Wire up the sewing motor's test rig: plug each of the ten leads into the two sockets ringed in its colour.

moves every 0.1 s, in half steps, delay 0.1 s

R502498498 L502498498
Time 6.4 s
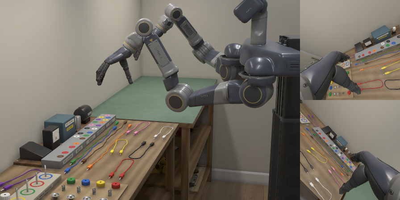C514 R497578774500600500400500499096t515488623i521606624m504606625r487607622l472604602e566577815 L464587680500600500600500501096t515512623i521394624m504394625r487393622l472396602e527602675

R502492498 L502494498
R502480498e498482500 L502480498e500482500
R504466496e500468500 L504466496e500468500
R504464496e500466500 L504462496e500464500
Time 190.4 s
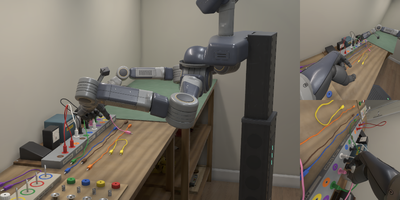C514 R432647783451583527466510407004t513538621i514569626m507544565r490541558l478541551e538604812 L455611642549571551572500430014t515474624i515433625m507456574r490460566l479461559e523592590

R530464498480520462500t501494502m499501504r500500503l501499506
R538474498476522460500i501499500m499501503r500500502
R546484500474522458500m500500502r500500502l500499504
R552492502472520458500i500499500m500500502r500500502l500500502
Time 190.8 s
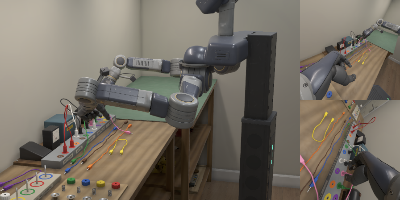C514 R439640782474594521456508410014t514528624i515569626m506544571r490540562l479539557e535597812 L455611642549571551572500430014t515474624i515433625m507456574r490460566l479461559e523592590

R554500502472520460500m500500502r500500502e500498500
R556510502470520462500m500500502r500500502e508504506
R556520502468520464500
R554530504468520464500
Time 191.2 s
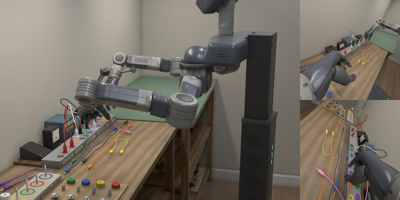C514 R453639781511599498443505418014t514527624i515568626m506544573r490540565l479539560e535596813 L455611642549571551572500430014t515474624i515433625m507456574r490460566l479461559e523592590

R552538504466520464500
R544546504466518466500
R538554504466516468500
R528560502470514474500
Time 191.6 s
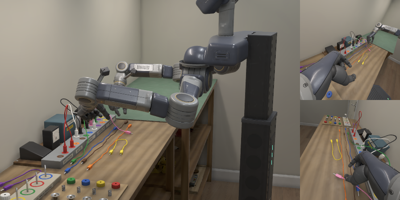C514 R464647781534589471432502426014t514527624i515568626m506543574r490540566l479539560e539605813 L455611642549571551572500430014t515474624i515433625m507456574r490460566l479461559e523592590

R518562502476512480500
R512552502486508488500
R506538502
R504520500500500500500
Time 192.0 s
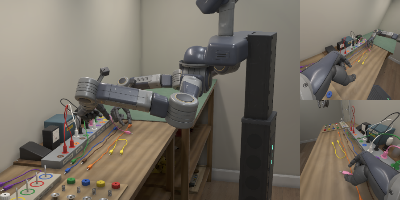C514 R469660781544576452426500433014t514527624i515568626m506543574r490540566l479539560e538612808 L455611642549571551572500430014t515474624i515433625m507456574r490460566l479461559e523592590

R504508500
hold
R502500502
hold
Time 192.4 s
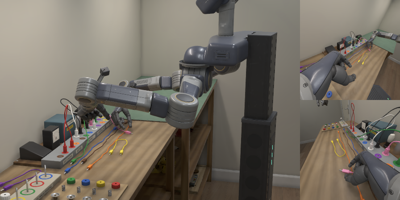C514 R469663781544575451426500433014t514527624i515568626m506543574r490540566l479539560e537613807 L455611642549571551572500430014t515474624i515433625m507456574r490460566l479461559e523592590

hold
hold
R504500498t501500500i500499500
R504504494500498500500t501502500i500497500
R504510488500492500500t500501500i500498500
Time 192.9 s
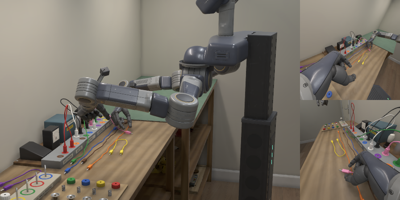C514 R469663781544576452426500433014t514527624i515568626m506543574r490540566l479539560e537613807 L455611642549571551572500430014t515474624i515433625m507456574r490460566l479461559e523592590

R504518482500490500500t500501500i500498500
R504520486500492500500t500501500
R504520492
R504514498
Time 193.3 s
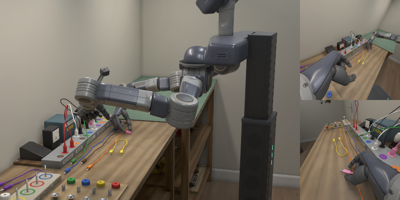C514 R469666778547575454430500429012t515528624i515566626m506543574r490540566l479539560e534613803 L455611642549571551572500430014t515474624i515433625m507456574r490460566l479461559e523592590

hold
R504502500
hold
Rt499504500i500493500
hold
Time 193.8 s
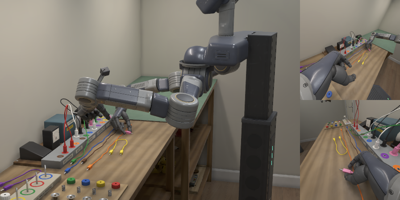C514 R469668777547575454430500428011t516529624i515566626m506543574r490540566l479539560e533614802 L455611642549571551572500430014t515474624i515433625m507456574r490460566l479461559e523592590

Rt500505500i501493500
R504504502t500505500i501492499
Ri501492500
hold
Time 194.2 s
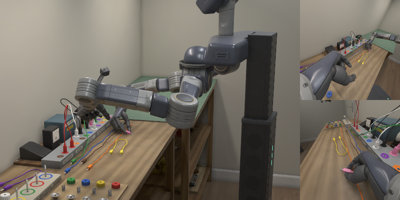C514 R469668777547575454430500428003t516533625i516559626m506543574r490540566l479539560e533613802 L455611642549571551572500430014t515474624i515433625m507456574r490460566l479461559e523592590

Rt500511496i502488495m500500499r500500499l500500499
Rt501522491i504479490m500500497r500500497l500500497
Rt502531486i505472484l501500497
Rm500500497r500500497
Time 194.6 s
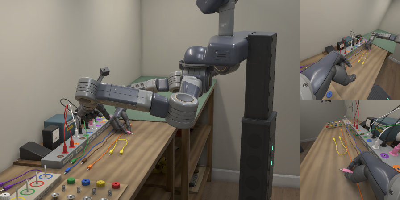C514 R469668777547575454430500428001t517534625i516555626m506544573r490540565l478539559e532613802 L455611642549571551572500430014t515474624i515433625m507456574r490460566l479461559e523592590

Ri506472485m500500497r500500497l501501498
Rm500500497l501500498
Rm500500497r500500497l500500498
Rm500500497r500500497l500500498
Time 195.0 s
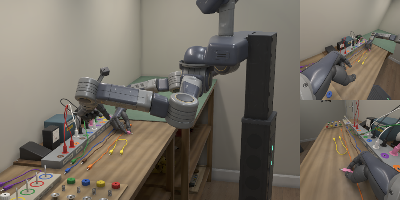C514 R469668777547575454430500428000t516535624i516555625m506544569r490540561l479540555e533613802 L455611642549571551572500430014t515474624i515433625m507456574r490460566l479461559e523592590

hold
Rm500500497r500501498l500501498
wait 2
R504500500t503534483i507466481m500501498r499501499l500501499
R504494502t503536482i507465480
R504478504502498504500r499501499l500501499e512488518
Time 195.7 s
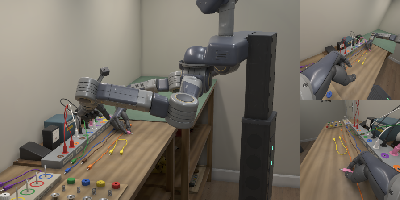C514 R469668777547575454430500428000t516535624i516555625m507544564r490541557l479541552e533614802 L455611642549571551572500430014t515474624i515433625m507456574r490460566l479461559e523592590

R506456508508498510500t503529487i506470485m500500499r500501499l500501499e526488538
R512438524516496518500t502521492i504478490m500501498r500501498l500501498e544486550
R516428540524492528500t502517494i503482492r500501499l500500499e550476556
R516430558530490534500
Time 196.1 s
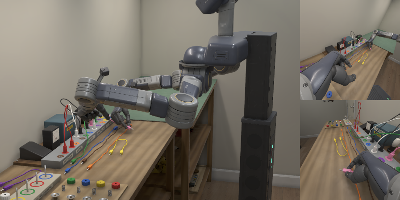C514 R470660780542582461432500427000t515535624i516556626m507545563r490542556l478542551e539611810 L455611642549571551572500430014t515474624i515433625m507456574r490460566l479461559e523592590

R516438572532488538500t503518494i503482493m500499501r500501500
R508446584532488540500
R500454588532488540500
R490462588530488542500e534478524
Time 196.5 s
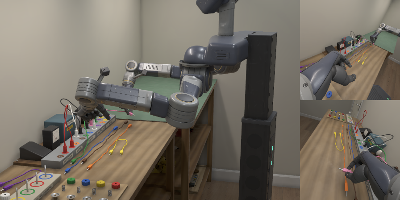C514 R471647796519597485438500421001t515535624i516556626m507545562r490543555l478542550e551605820 L455611642549571551572500430014t515474624i515433625m507456574r490460566l479461559e523592590

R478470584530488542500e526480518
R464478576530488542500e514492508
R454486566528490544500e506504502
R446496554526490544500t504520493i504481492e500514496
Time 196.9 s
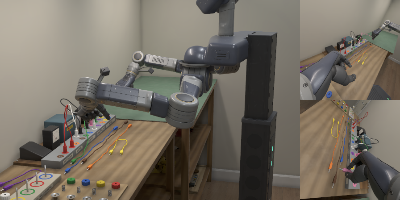C514 R464640816487599509446500416001t515535624i516556626m507545563r490543555l478542550e557602824 L455611642549571551572500430014t515474624i515433625m507456574r490460566l479461559e523592590

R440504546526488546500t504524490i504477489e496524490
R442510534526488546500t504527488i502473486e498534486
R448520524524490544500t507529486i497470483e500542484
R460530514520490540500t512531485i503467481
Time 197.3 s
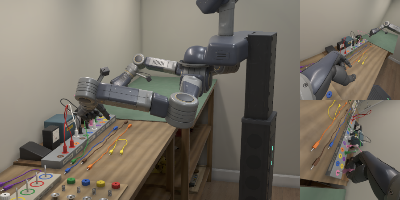C514 R450640827453585524453500412000t511537623i521555626m507545563r490543555l478542550e557607823 L455611642549571551572500430014t515474624i515433625m507456574r490460566l479461559e523592590

R474538510516492532500t513535482i505465479
R488538506510496520500t513533484i505468482
R498532502t512526489i504475488m500501499
R502520498500498504500t511518493i502483493
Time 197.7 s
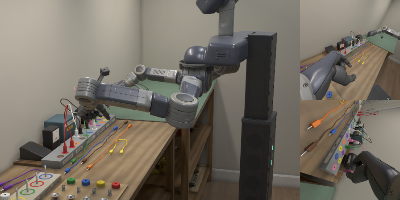C514 R442648830434569530459500409000t512535624i517555626m507545563r490543555l478542550e558616819 L455611642549571551572500430014t515474624i515433625m507456574r490460566l479461559e523592590

R502508498500500502500t508518493i502484493
R502502500t503518493
Rt499517494m500499501
hold
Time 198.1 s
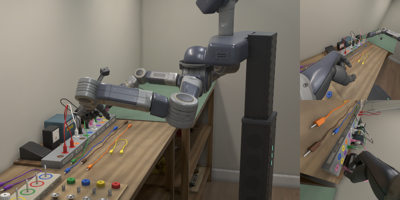C514 R442650829433568530459500409000t522536624i516556626m507546562r490543555l478542550e558618818 L455611642549571551572500430014t515474624i515433625m507456574r490460566l479461559e523592590

hold
Rt498517494i503482493
hold
hold
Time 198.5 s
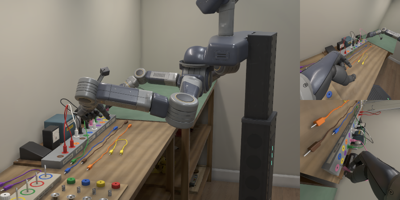C514 R442650829433568530459500409000t520535624i516556626m507545563r490543555l478542550e558618818 L455611642549571551572500430014t515474624i515433625m507456574r490460566l479461559e523592590

hold
hold
R500502502504498502500
R498504506508498504500
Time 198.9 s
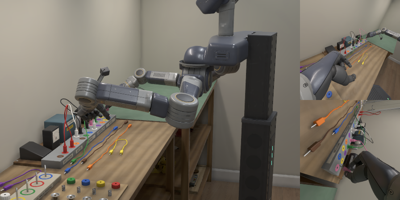C514 R442650829433568530459500409000t519535624i516557626m507545563r490543555l478542550e558618818 L455611642549571551572500430014t515474624i515433625m507456574r490460566l479461559e523592590

R498504508510500506500t499516494
R498504506510500506500
R498504506508500504500
R498504506508500504500
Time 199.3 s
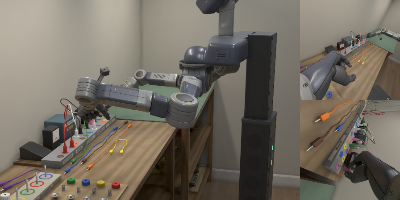C514 R441651831430563534459504409000t518535624i516557626m507545563r490543555l478542550e558620817 L455611642549571551572500430014t515474624i515433625m507456574r490460566l479461559e523592590

R500504504
R502504500502500502500
R504506498
R506508496
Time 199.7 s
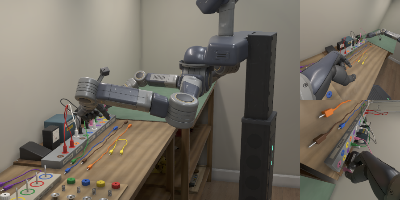C514 R440652832429560537459507409000t517535624i516557626m507545563r490543555l478542550e558620816 L455611642549571551572500430014t515474624i515433625m507456574r490460566l479461559e523592590

R506504496
R508502496t501518493i504479491
R508502494t502522492i505475489
R508502494t503525489i506472486
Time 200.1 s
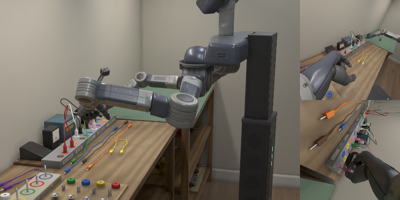C514 R441653831429560537459507409000t516535624i516557626m507545563r490543555l478542550e559621816 L455611642549571551572500430014t515474624i515433625m507456574r490460566l479461559e523592590

R508500494t503518493i504479491
R508500492t503517494i503482492
R508500492e506496504
R508500494
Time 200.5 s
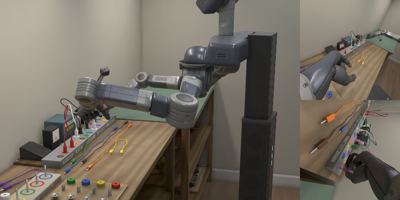C514 R442653830429560537459507409000t515535624i516556626m507545563r490543555l478542550e561622816 L455611642549571551572500430014t515474624i515433625m507456574r490460566l479461559e522592590

R506498498t504521493i504478491
Rt504517494i503482493
hold
hold
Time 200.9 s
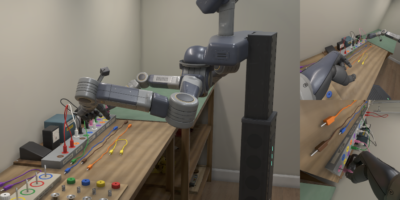C514 R443653828429560537459507409001t514535624i516556626m507545563r490543555l478542550e562622817 L455611642549571551572500430014t515474624i515433625m507456574r490460566l479461559e523592590

Rt505518494
hold
hold
R502498500
R502496502
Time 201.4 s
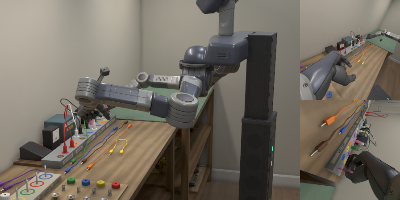C514 R443653828429560537459507409001t515535624i516556626m507545563r490543555l478542550e562622817 L455611642549571551572500430014t515474624i515433625m507456574r490460566l479461559e523592590

R500490506
R496486512
R492490516
R492496516
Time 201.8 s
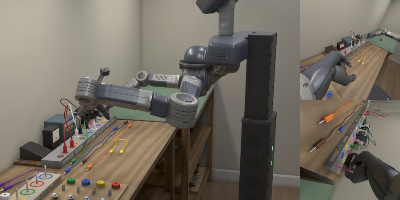C514 R442652830429560537459507409001t517535624i516556626m507545563r490543555l478542550e561621817 L455611642549571551572500430014t515474624i515433625m507456574r490460566l479461559e523592590

R494498510
R498498506
hold
hold
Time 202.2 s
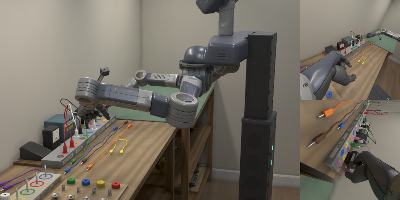C514 R440651832429560537459507409001t517535624i516556626m507545563r490543555l478542550e559619817 L455611642549571551572500430014t515474624i515433625m507456574r490460566l479461559e523592590

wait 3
R502500496
R500502492
R500502490
R500500490
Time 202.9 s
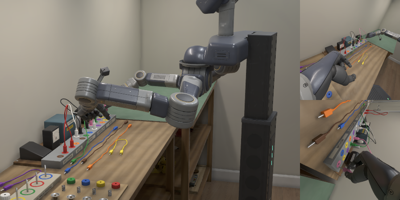C514 R440652832429560537459507409001t517535624i516556626m507545563r490543555l478542550e559620817 L455611642549571551572500430014t515474624i515433625m507456574r490460566l479461559e523592590

R500500492
R500500492
R502502494
R504504498
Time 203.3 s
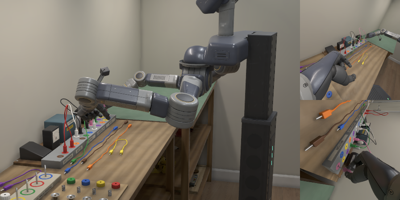C514 R440652830429560537459507409001t517535624i516556626m507545563r490543555l478542550e558620816 L455611642549571551572500430014t515474624i515433625m507456574r490460566l479461559e523592590

R504504500
R504504502
R504504500
R504504500
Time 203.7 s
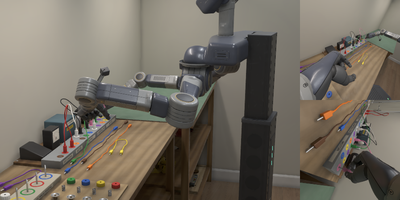C514 R440653829429560537459507409001t517535624i516556626m507545563r490543555l478542550e559621816 L455611642549571551572500430014t515474624i515433625m507456574r490460566l479461559e523592590

R506502500
R508500498
R510500498t501517494
R510500498
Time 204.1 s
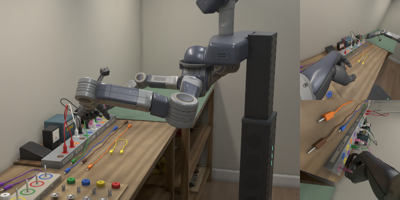C514 R441654829429560537459507409001t517535624i516556626m507545563r490543555l478542550e559622816 L455611642549571551572500430014t515474624i515433625m507456574r490460566l479461559e523592590

R512500498
R512502500
R508500500t503521492i504478490
Rt503525490i505475488
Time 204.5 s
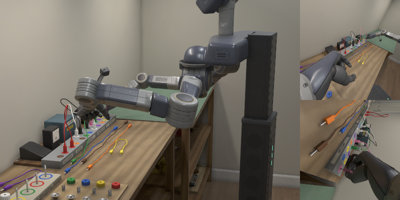C514 R442654828429560537459507409001t516535624i516556626m507545563r490543555l478542550e561623816 L455611642549571551572500430014t515474624i515433625m507456574r490460566l479461559e523592590

Rt504528488i506471486
Rt504531485i506468483
Rt504534483i507466480
Rt505536482i508464479
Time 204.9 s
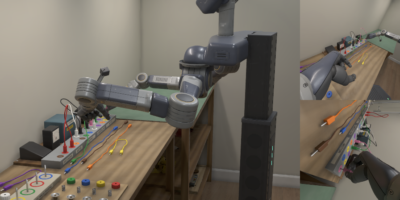C514 R443654828429560537459507409000t516535624i516556626m507545563r490543555l478542550e562623816 L455611642549571551572500430014t515474624i515433625m507456574r490460566l479461559e523592590

Rt504532484i507466481
Rt504534483i507465480
R502500502498500498500t505540477i509460473
R502502504496502484500t504534483i508465479
R500506506492502468500t505536480i509462476
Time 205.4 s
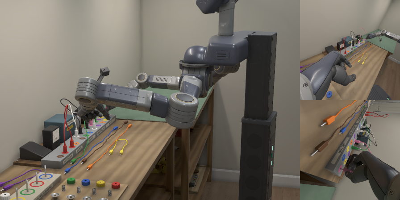C514 R443654828429560536459507409000t516536624i516556626m507545563r490543555l478542550e561622816 L455611642549571551572500430014t515474624i515433625m507456574r490460566l479461559e523592590

R500510506490504460500t506540477i510459472
R502514508490504460500t506544473i511456468e440440502
R504512510494504476500i511455467
R508516510498502490500t503541475i511453466
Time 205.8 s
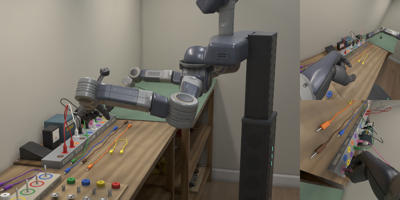C514 R442656829448579533460511409000t519538623i516558626m507545563r490543555l478542550e550611818 L455611642549571551572500430014t515474624i515433625m507456574r490460566l479461559e523592590

R510520508t503539474i512450466
R510526508
R510532510t502536476
R510534510
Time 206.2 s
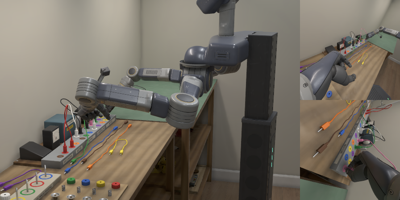C514 R443657830451581532459511409000t520545621i515564627m507545563r490543555l478542550e549610817 L456611642549571551572500430014t515474624i515433625m507456574r490460566l479461559e523592590

R508528506t503532478
R508526504
hold
hold
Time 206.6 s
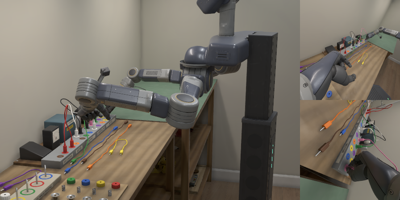C514 R443658831450581532459511409000t519549619i514567627m507545563r490543555l478542550e549611817 L455611642549571551572500430014t515474624i515433625m507456574r490460566l479461559e522592590

hold
Rt502526484i512446470m500500501r500500501l500499501
R506522502t499509495i507464486m500498503r500497503
R504518498502500498500t497487503i502489496m500500506r500496506l501497505
R502512494t496480504i501499498m500499507r500498509l501498508
R500504494500500498500t496481504
R500490494500500500500
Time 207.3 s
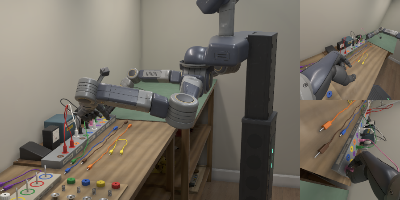C514 R443659830450581532459511409001t517538622i515564625m507544568r490540561l478539555e549611817 L455612642549571551572500430014t515474624i515433625m507456574r490460566l479461559e522592590

R504480490500500502500t499496501i500502500m499500502r500500502
R510472488m499500502r500500502l501500501
R520460486m500500502r500500501
R528446484m500500502
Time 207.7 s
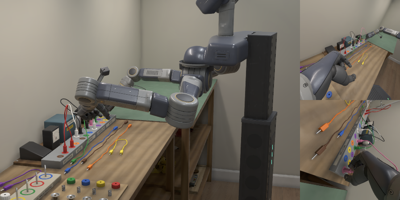C514 R443656829450581532459511410014t515526625i515566625m506543572r490540566l479539559e551611818 L455611642549571551572500430014t515474624i515433625m507456574r490460566l479461559e523592590

R538434482e538480526
R548428482
R552434484
R546444488
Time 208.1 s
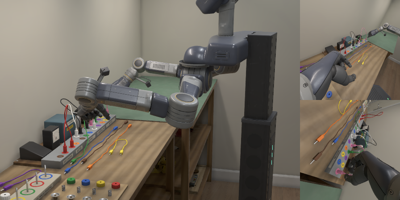C514 R451642825450580533459511410013t515527625i515567625m506543574r490540566l479539560e559608823 L455611642549571551572500430014t515474624i515433625m507456574r490460566l479461559e523592590

R530464492
R514484496
hold
hold
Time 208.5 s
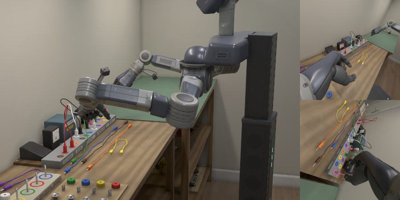C514 R458634823450580532459511410013t515527625i515567625m506543574r490540566l479539560e565606826 L455611642549571551572500430014t515474624i515433625m507456574r490460566l479461559e522592590

hold
R504498500
hold
hold
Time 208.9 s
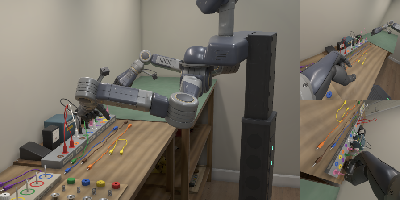C514 R458634823450581532459511410013t515527625i515567625m506543574r490540566l479539560e565606826 L455611642549571551572500430014t515474624i515433625m507456574r490460566l479461559e522592590

hold
B500502502
B501508507
B501516514
B501524521
